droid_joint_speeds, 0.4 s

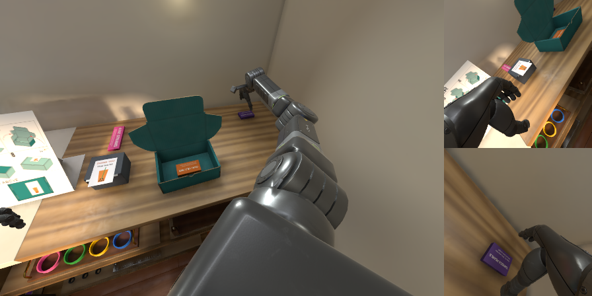R joints 26 73 -6 52 50 -57 0, 381 -818 895, -17 -22 -96, 81 -59 0, 96, tips 15 -16 121, 21 107 124, 4 110 123, -13 110 120, -28 108 100. L joints 89 52 -89 100 103 -45 -24, 504 134 953, 6 -12 -99, -43 89 -14, 52, tips 15 -13 124, 21 -80 126, 4 -80 125, -12 -80 122, -27 -83 109. Torso joints 281. Base. Head -56 46. Camera 61 -69 1370, 36 -58 -73, -82 -56 4

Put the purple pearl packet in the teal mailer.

[-0.02, -0.20, -0.05, -0.20, -0.10, 0.25, 0.00, 0.14, 0.000, 0.033, 0.008, 0.000, -0.036, 0.005, 0.000, -0.036, 0.003, 0.000, -0.038, 0.005, 0.002, -0.025, 0.013, 0.00, 0.00, 0.00, 0.00, 0.00, 0.00, 0.00, 0.45, 0.000, 0.000, 0.000, 0.000, 0.000, 0.000, 0.000, 0.000, 0.000, 0.000, 0.000, 0.000, 0.000, 0.000, 0.000, 0.000, 0.000, 0.000, 0.000, 0.00, 0.00]
